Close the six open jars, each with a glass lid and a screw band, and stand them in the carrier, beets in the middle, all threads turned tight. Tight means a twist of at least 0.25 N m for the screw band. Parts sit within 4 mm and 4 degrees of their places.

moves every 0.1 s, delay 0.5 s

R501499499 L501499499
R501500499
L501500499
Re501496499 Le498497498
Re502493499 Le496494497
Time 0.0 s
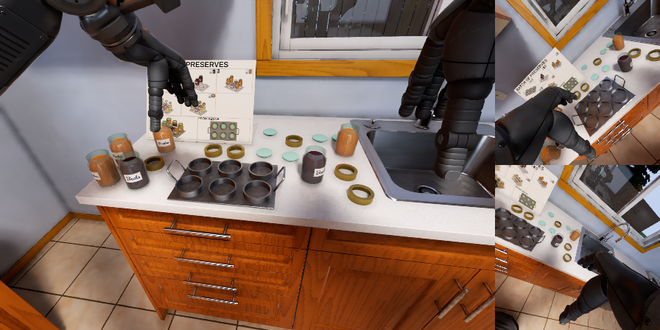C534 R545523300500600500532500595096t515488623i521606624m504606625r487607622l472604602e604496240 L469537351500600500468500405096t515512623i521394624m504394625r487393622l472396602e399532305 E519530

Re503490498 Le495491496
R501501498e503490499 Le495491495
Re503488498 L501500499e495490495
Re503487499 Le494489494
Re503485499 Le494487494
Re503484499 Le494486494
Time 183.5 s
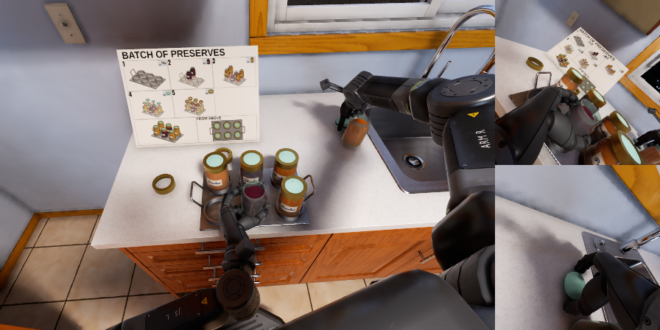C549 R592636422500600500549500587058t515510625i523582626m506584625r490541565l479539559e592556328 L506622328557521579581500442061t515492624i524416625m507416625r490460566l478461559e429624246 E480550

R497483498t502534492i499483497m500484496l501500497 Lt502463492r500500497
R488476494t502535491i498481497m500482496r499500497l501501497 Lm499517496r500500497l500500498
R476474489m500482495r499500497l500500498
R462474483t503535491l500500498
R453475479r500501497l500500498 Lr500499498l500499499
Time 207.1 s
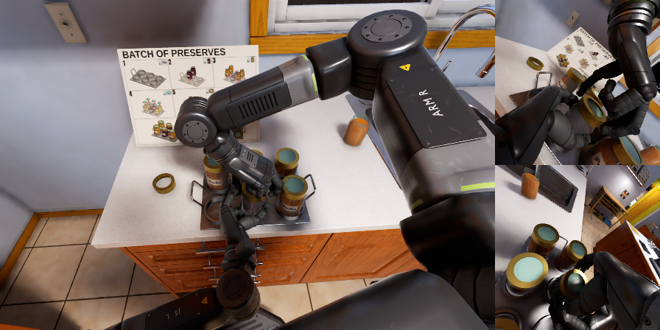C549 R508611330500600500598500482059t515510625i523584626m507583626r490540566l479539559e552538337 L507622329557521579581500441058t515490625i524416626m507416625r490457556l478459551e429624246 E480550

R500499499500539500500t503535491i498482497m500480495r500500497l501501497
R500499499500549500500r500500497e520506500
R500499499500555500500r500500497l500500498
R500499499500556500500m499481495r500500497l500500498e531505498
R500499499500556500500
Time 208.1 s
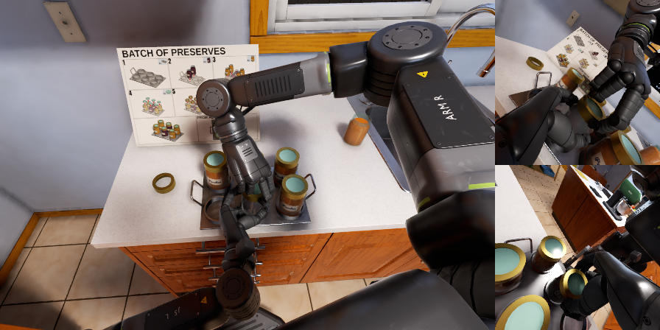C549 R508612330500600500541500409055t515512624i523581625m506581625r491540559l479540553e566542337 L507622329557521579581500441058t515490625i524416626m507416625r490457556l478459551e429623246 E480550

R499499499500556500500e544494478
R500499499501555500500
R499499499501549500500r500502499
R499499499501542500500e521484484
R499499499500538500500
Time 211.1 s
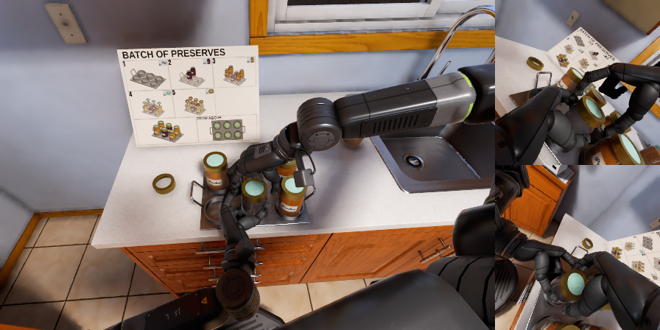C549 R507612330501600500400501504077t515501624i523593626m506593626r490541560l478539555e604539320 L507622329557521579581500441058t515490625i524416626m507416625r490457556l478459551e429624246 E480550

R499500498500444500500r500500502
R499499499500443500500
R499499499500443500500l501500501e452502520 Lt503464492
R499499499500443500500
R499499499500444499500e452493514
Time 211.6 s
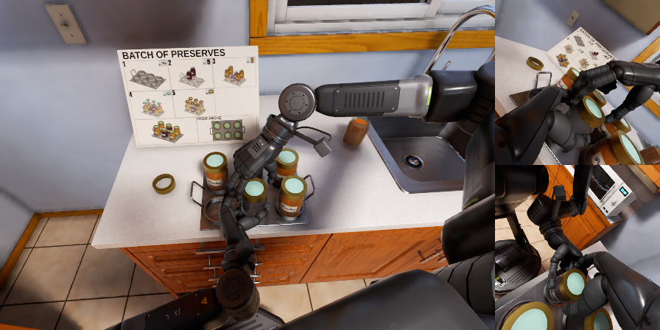C549 R507612330501600500425501434076t515502624i523592626m507592626r490540565l478540558e595548327 L507622329557521579581500441058t515490625i524416626m507416625r490457556l478459551e429624246 E480550

R500499499500444499500
R500499500501444499500l500499500e460490507
R500499499501443500500e464486504
R499499500501443500500e465480502
R499500499500446499500e469472499
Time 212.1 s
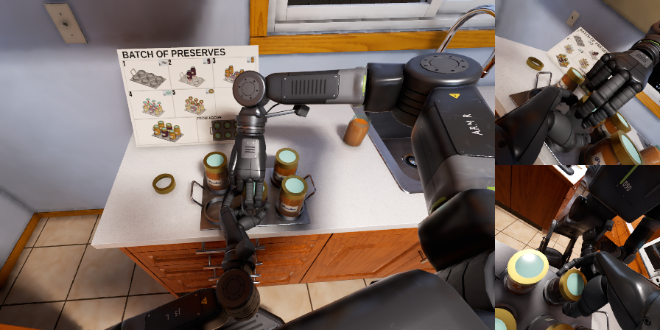C549 R507612329499600500511500401076t515502624i523592626m507592626r490540566l479540559e573549336 L507622328557521579581500441058t515490625i524416626m507416625r490457556l478459551e429624246 E480550

R499499499500453499500
R500499499500465500500e487484498
R500499499500480500500
R500499500500492500500
hold
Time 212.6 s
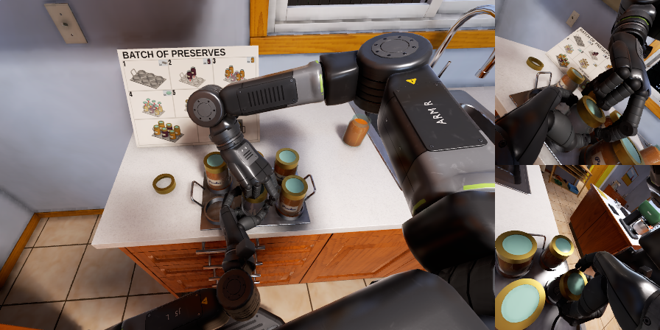C549 R507612330500600500588500452075t515502624i523592626m507592626r490540566l479539559e555542337 L507622328557521579581500441058t515490625i524416626m507416625r490457556l478459551e429624246 E480550

hold
hold
R500499499500501500500t500506500i500495500m500495500
R499499499501502500500t500511500i500490500m500489500
Rt500512500i500489500m500488500
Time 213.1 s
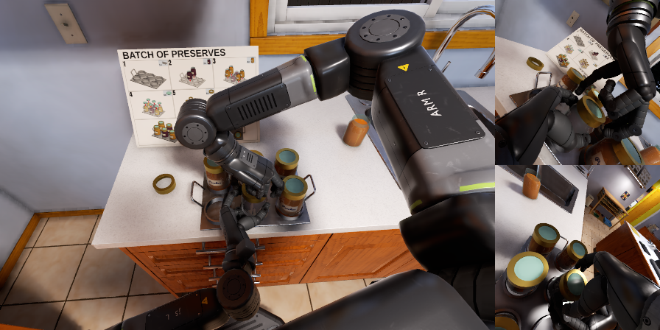C549 R508612330500600500599500484075t515502624i523592626m507592626r490540566l479539559e552537337 L507622329557521579581500441058t515490625i524416626m507416625r490457556l478459551e429624246 E480550

R499500499t500511500i500489500m500488500
Rt500504500i500499500m500498499r500500499
R499499499500503500500t501518498i499493499m499493498r500500497l500501498
R499499499500513500500t502531494i499487498m499487496l501500497
R499500499500526500500t502533493i499484498m499484496r500500497l501501497
R500500499500541500500t503535491i499481497m500481495r500500497l501501498
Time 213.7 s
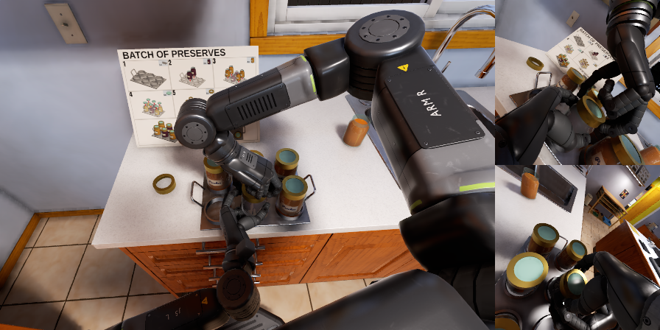C549 R508612330500600501598500482057t515510625i524582626m507583626r490540566l479539559e552538337 L507622329557521579581500441058t515490625i524416626m507416625r490457556l478459551e429624246 E480550

R500499499500551501500m500480495r500500497l500500498e522506500
R500499499500557501500r500500497l500500498
R500499499500558501500r500500497l500500498e534503497
R499499498499558500500 L500499499
R499499498500558500500m499481496r500501497l500501498e542504493
R499499498500558500500e547501489
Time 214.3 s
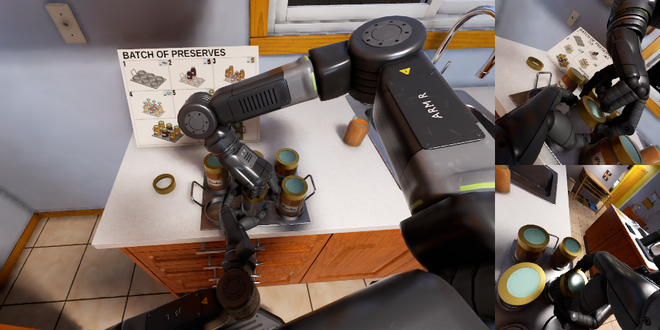C549 R508612330500600501583500445055t515513624i524582625m507583625r490540562l479540556e557541337 L507622328557521579581500441058t515490625i524416626m507416625r490457556l478459551e429624246 E480550

R499499499500557501500
R499500499500558501500r499501499l500501499e551498481
R499499498500558501500
R499499499500559500500e543492477
R498499499500556500500r500501499
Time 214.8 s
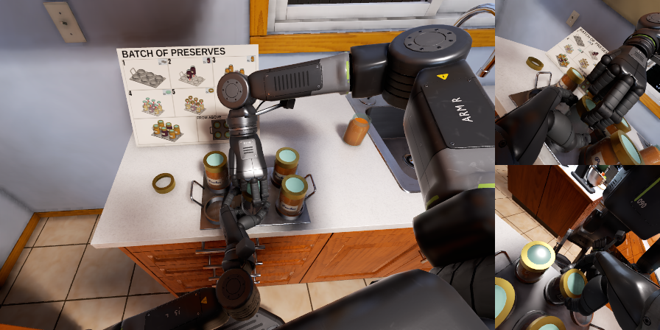C549 R507612330500600500509500400055t516512624i525582625m507582625r491540558l479540553e571542336 L507622328557521579581500441058t515490625i524416626m507416625r490457556l478459551e429624246 E480550

R498499499500548501500e523483482
R498499499500538501500
R498499499500533500500
R498499499500531500500e507491493 Lt501464491
R498499500500530500500e511506494
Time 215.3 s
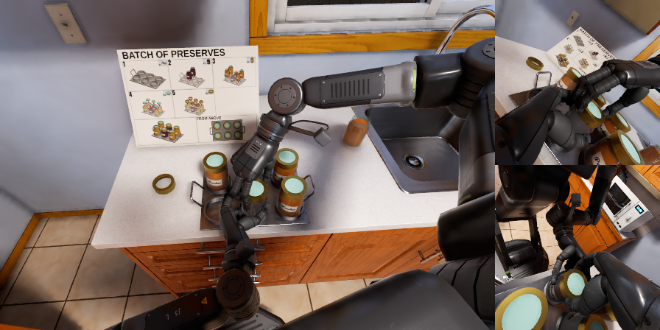C549 R507613330501600500416501446055t516512624i525581625m507582625r490542557l478542551e597540325 L507622329557521579581500441058t515490625i524416626m507416625r490457556l478459551e429624246 E480550

R499499501500531500500t509535492i497485498m499482496r500501500e513520495
R499499501500528500500
R499499502501523500500t514534493i496486498m498483496e506517499
R499499502501515500500t517533494i496487499 Lt503466493i498521497m499520495
Rt519531494i496488499m497483496
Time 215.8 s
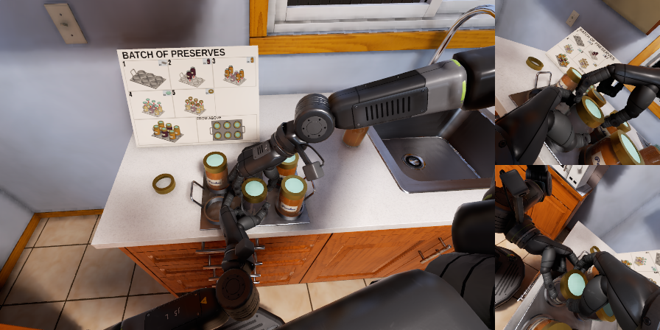C549 R507613329500600500400500504054t511512624i525580625m507582625r490542556l478542551e602534320 L507622329558521579581500441058t515489624i524416626m507416626r490457556l478459551e429624246 E480550

R500499503t519531494i496489498
Rt519530494m497484496
Rt519530494i497490498
Rt510517499i498494500m498491499 Lt502481498i499512499m500512498
R500498502t499502500i500499500m500499500 Lt500498500i500501500m500501500
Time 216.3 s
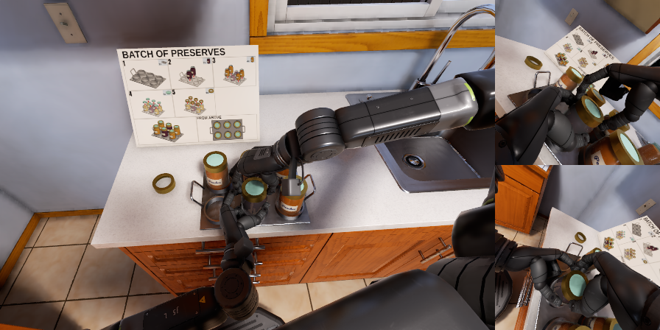C549 R507612329499600500407499537054t507512623i525579625m509582626r490543556l478542551e605541320 L507622329559521578580500440058t514488624i524415626m507414626r490457556l478459551e428623247 E480550

Rt498500500i500501500m500501500 Lt500501500i500499500m500499500
Rt498499500i500501500m501502500 Lt500501500i500498500m500498500
R500495501t499499500i500501500m500502500 L496499496t500501500i500498500m500498500
R499487500t499499499i500502500m500503500 L492497490t500502500i500497500m500497500
R502481502500502500500t502494500i499507500m499507500r500499502l500499502 L486495483t500510500i500492500m500493500r500501502l500501502
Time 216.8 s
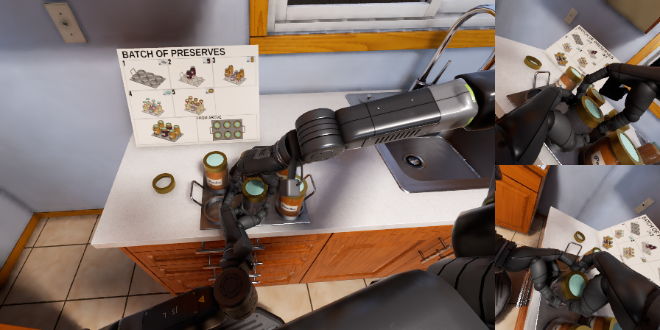C549 R507612329500600501407499537056t511510624i525580626m508583626r490543556l478542551e605541320 L507622329559521578580500439060t514490624i524415626m507414626r490457556l478459551e428623247 E480550

R509480506500505500500t504490500i498513500m499512500r500498506l500499503 L482493477t501514500i500487500m500488499r500502506l501503503e482498485
R520483514500509500500t505487501i499515500m499515500r500499504l501497504 L476492477498499502500t501511500m500492499r500501505l501502505e477495486
R531488524500514500500m499510499r500497504l501499505 L469490485495499504500t501505500i500496499m500497499r500501503e473491490
R541494532499518500500t502495500m499504499r500498504 L459489496491498506500i500502499r500502504e468488494
R546497537499520500500m499499500l500500503 L449488504489498507500t500499501l500500502e463483499
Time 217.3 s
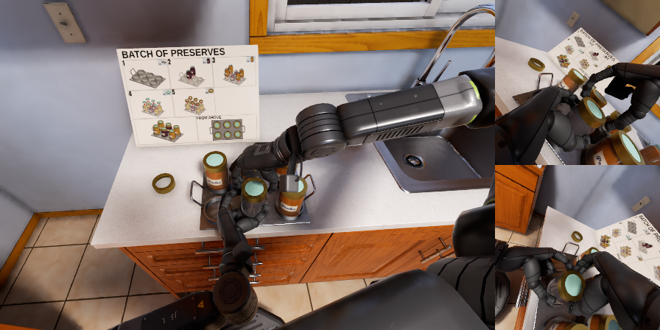C549 R507608330500600501408499539064t509507624i525584626m508587626r490543557l478541552e606539318 L504621325557521579581500441070t514494624i524409626m507409626r490457556l478459551e426624243 E480550

R547499537500520499500t501500500 L443488508488497508500t500499500i500499499r500501503e459478501
R546500537500520499500m500499500r500501502l500500501 L441488510488497509500i500501500l500500502e459474502
R546500537500521499500l500500501 L441488511488497509500r500499501e461470502
R547500537500521500500 L442489512487497508500i500502500r500499501l500500502e462468502
R548500537501520499500 L442488512487497508500e464466501
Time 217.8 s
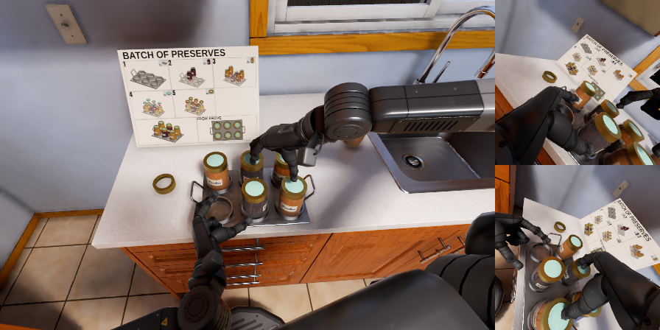C549 R523603342499600500420499561091t514494624i524599625m507600625r490539564l479539558e618542307 L487618320554533578582500443087t515505624i524402626m507402625r490461564l479461557e412620239 E480550

R548500537501520499500 L442488512487497508500r500500501e466465499
R546500537501520499500 L443489509487497508500e468464496
R547499538500521500500 L441489506487497508500e469463492
R547499537500520500500 L442489502487497507500e472463488
R547499536500520500500 L441489497487497507500
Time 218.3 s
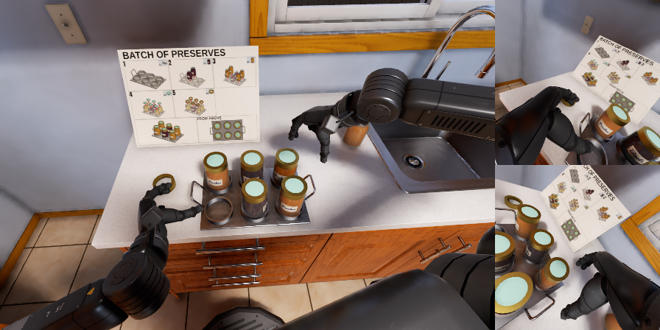C549 R545604359499600500443500582090t515494624i524599625m507599625r490540566l478539559e624546298 L461614324545554571585500447086t515504624i524403626m507402625r490460565l478461559e396608240 E480550

R547500536501520499500 L442488492487497507500
R546501536501520499500 L444489486486498508500
R544503535501520499500 L445488482486498507500
R539505531500520500500 L447489478486497507500
R531507524500517499500 L448489474487497507500e488468472
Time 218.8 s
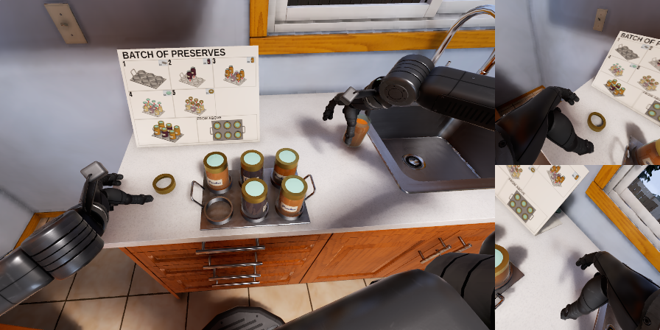C549 R569604378499600500474500597090t515494624i524599625m507599625r490540566l478539559e626548294 L433609327534573559587500451086t515504624i524403625m507402625r490460566l478461560e381590237 E480550

R519508515501512499500 L450490471487497507500e490469470
R510508507501507499500 L449490469486497507500
R503504502 L451490470486497506500
L451490471487498506500
L451490471487498506500
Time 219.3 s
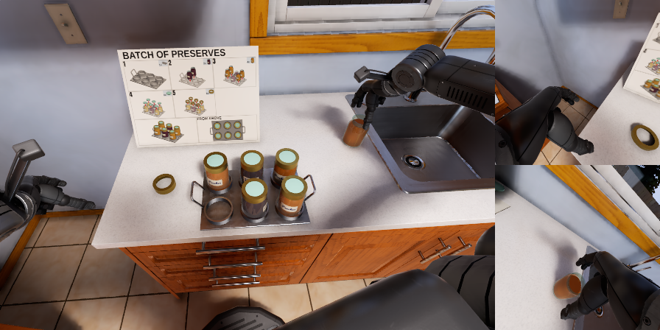C549 R592607395499600500511500599090t515494624i524599625m507599625r490540566l478539559e623546300 L403604317520590540589500455086t515504624i524403625m507402625r490460566l478461560e370572222 E480550

L452490472486497507500
L457492474486497506500
L465493479488497506500
L475495486491498504500
L484496492494499503500
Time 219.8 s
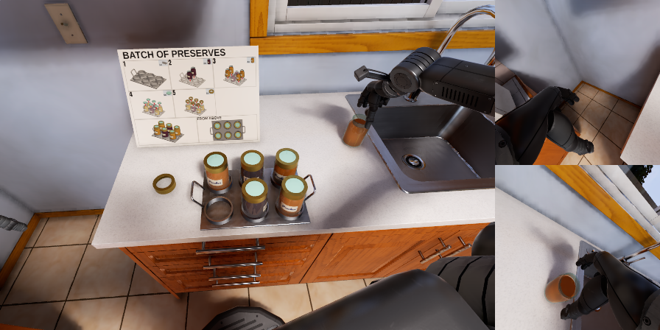C549 R595609398500600500517500599090t515494624i524599625m507599625r490540566l478539559e622546302 L381600303510597521591499459086t515504624i524403625m507402625r490460566l478461560e368561211 E480550

L493498496
hold
L500500499
hold
Rt500502500i500498500m500498500
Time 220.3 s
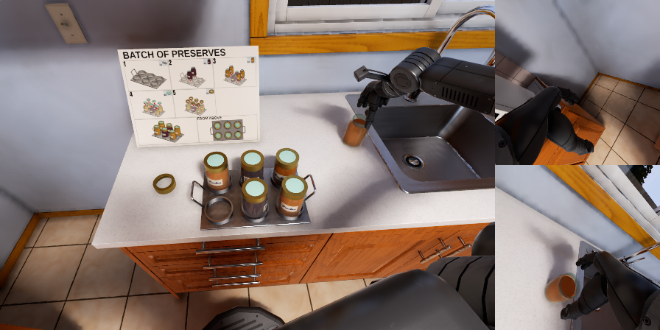C549 R594609398500600500517500599090t515494624i524599625m507599625r490540566l478539559e622546302 L362596292501600501593499463086t515504624i524403625m507402625r490460566l478461560e369556205 E480550

R499507501t500508500i500492500m500492500
R499515502499501500500t500512500i500488500m500488500e495498506
R499519501t500511500i500489500m500488500
R500514501500500501500t500511500i500489500m500488500
R500508499t500511500i500489500m500488500
R500503499t500510500i500489500m500488500
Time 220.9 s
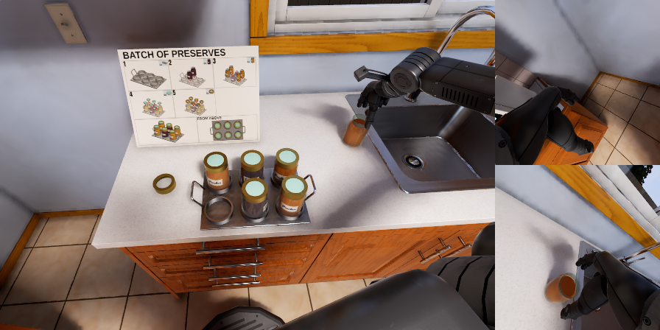C549 R594609398500600500517500599088t515495625i524598626m506598625r490540566l478539559e622546302 L362596291500600500593500463086t515504624i524403625m507402625r490460566l478461560e369556204 E480550

Rt500509500i500495500m500499500
Rt501508499i499496499m500495499r500500499
Rt502522496i499490498m499489497r500500497l501500497
R500498500t503533492i498483497m499482495
R500492500r500500497
